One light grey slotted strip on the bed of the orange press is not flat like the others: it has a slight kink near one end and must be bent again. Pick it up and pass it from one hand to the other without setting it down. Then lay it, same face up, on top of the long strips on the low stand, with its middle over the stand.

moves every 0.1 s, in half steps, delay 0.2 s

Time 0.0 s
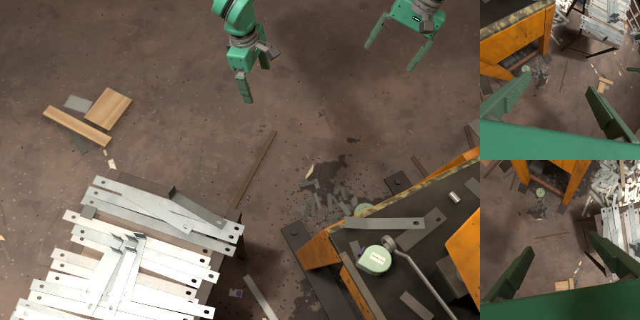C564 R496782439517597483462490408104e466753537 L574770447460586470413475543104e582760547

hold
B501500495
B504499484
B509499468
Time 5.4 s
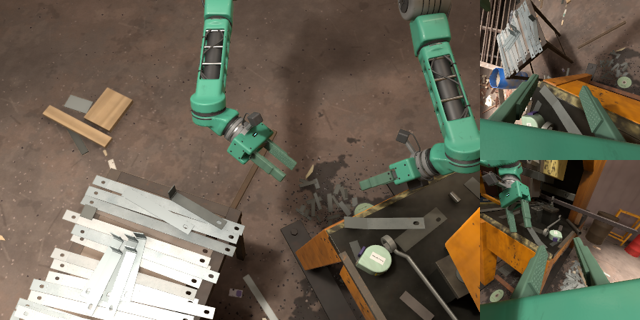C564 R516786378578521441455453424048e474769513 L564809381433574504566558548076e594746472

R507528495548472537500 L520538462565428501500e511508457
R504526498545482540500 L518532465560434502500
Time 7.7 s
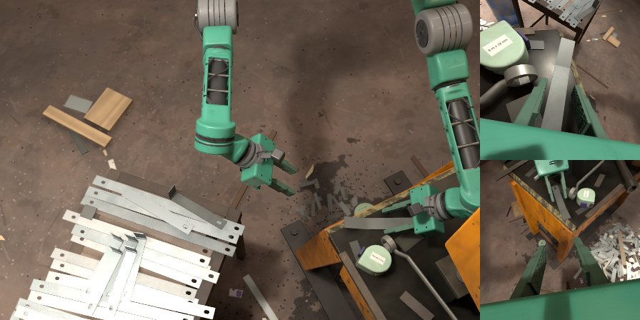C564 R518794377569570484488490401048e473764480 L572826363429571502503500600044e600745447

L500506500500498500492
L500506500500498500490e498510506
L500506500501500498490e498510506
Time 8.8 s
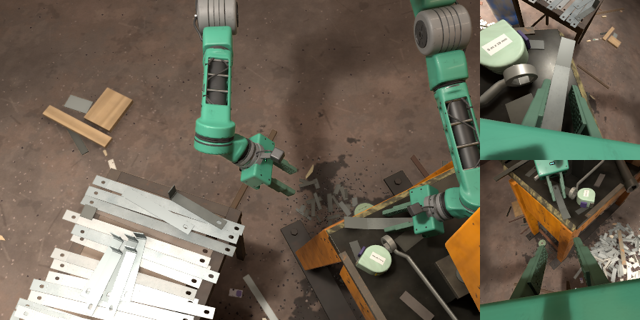C564 R517794377569570484488490401048e473764480 L572827363429571502503500600032e600746448

hold
hold
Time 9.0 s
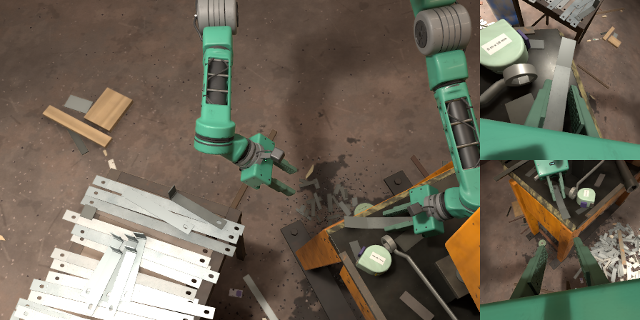C564 R517794377569570484488490401048e473764480 L572827363429571502502500600030e600746448

hold
hold
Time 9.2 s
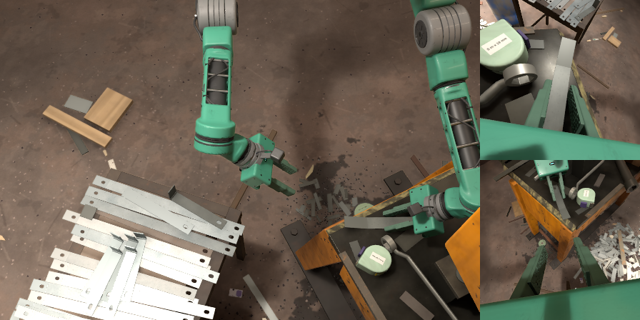C564 R517794377569570484488490401048e473764480 L572827363429571502502500600029e600746448

L500500500
R506502500 L499494502
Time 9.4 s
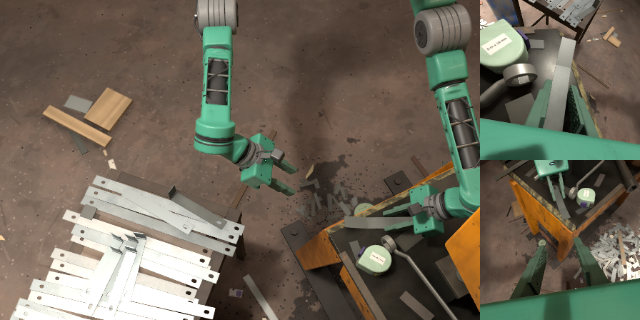C564 R518794377569570484488490401048e473764480 L572827363429571502502500600029e600746448

R510506498500498500500e500498500 L496484505e495512517
R520512496503498500500 L488466511e491516532
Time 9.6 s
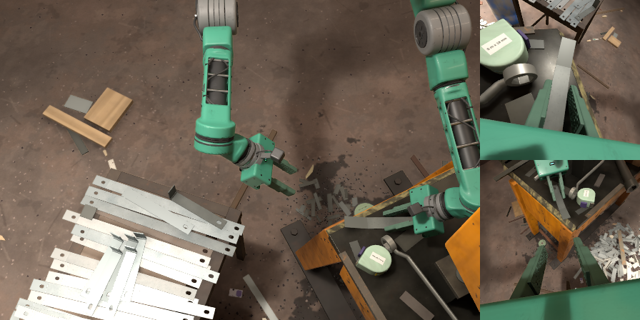C564 R518794377569570484488490401048e473764480 L572827363429571502502500600029e600746448

R528514493 L476454516e485514538
R535516488504498498500 L452448519499502502500
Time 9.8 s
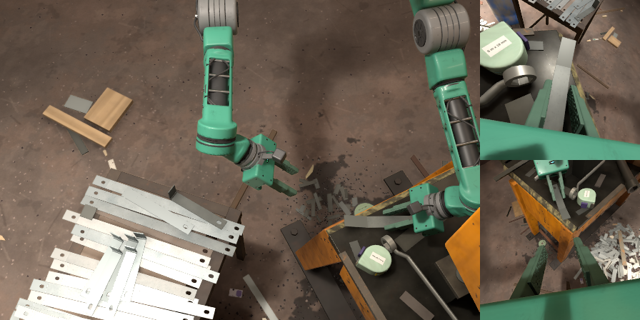C564 R519795377570570485489490401048e473764480 L571825363430571502502500600029e600746449

R537520488504498498500 L430450519497504500500
R537520488506498500500 L409456522496506502500
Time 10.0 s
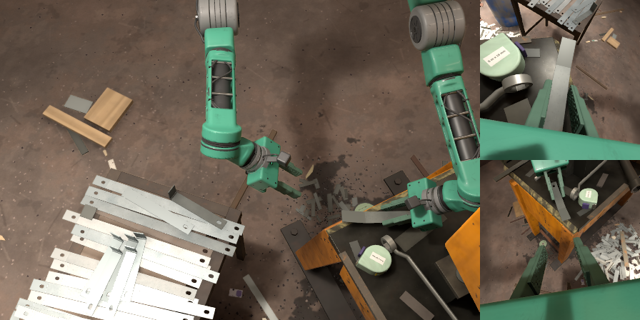C564 R522796376570570486489491401048e473763479 L569820365430571501502500600029e599748453

R535518488 L394462521496506502500
R528514493503498500500 L395468522496506502500
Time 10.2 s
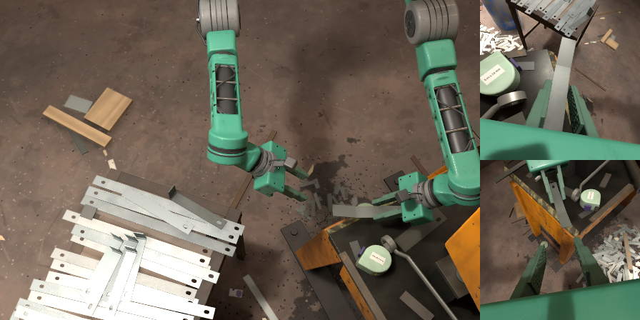C564 R526798375570570488490493401048e474763477 L561816367430571502504501600029e596748457

R518510495 L405470518496506502500
R511504496 L427476513
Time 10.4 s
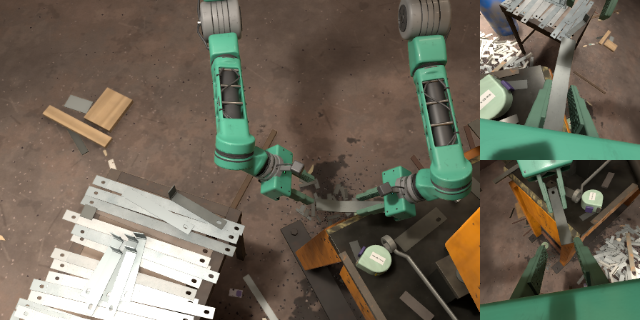C564 R529800373570571490491494401048e475763474 L551812369430571502506503600029e593749460

L450486509499504502500
L475492504
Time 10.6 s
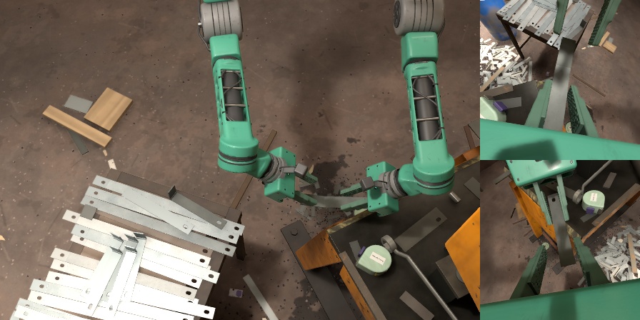C564 R530801373570570490492495400048e475763473 L542810371430571502508504600029e590749463

hold
hold
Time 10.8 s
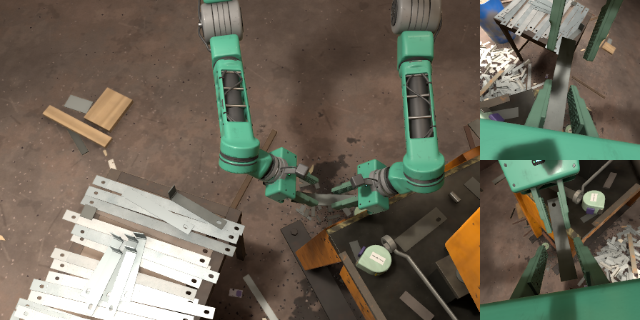C564 R531801373570570490492495400048e475763473 L538808372429571503509505600029e589749463

hold
hold
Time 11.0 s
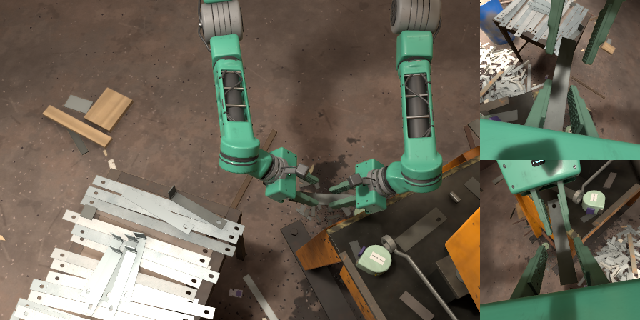C564 R531801373570570490491495401048e475763473 L537808372429571503509505599029e588749463

R504508498
R511518496501500498500
R520530496
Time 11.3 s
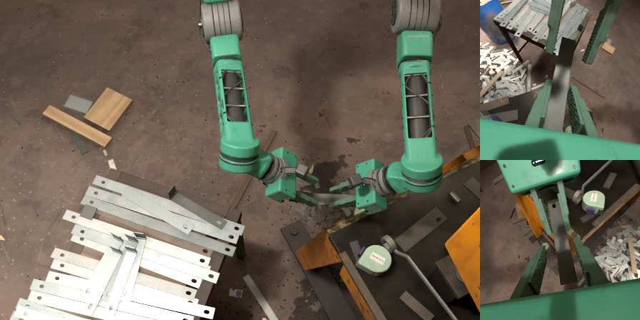C564 R531801373570570490491495401048e475763473 L537808372429571503509505599029e588749463

R522536496500498497500
R520530496
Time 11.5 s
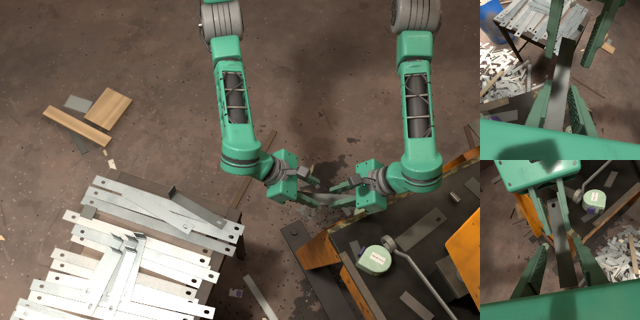C564 R532803373571570491491495400048e476763473 L537808372429571503509505599029e588749463

R513522498
R504510498
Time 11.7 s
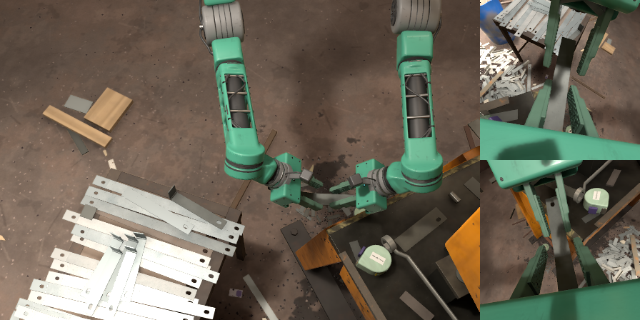C564 R534807372571570491492495400048e476763472 L537808372429571503509505599029e588749463

hold
R500502500
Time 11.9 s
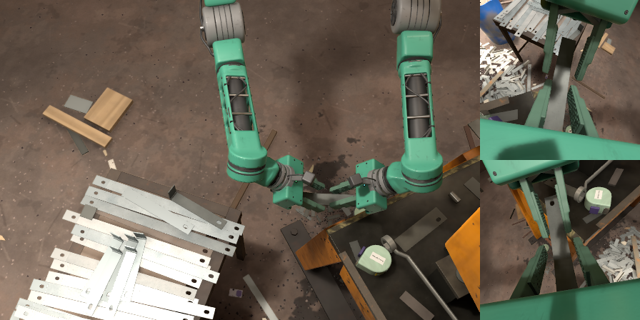C564 R535808372572569491492495400048e476763471 L537808372429571503509505599029e588749463

hold
R500500500500500500460
R500500500500500500460
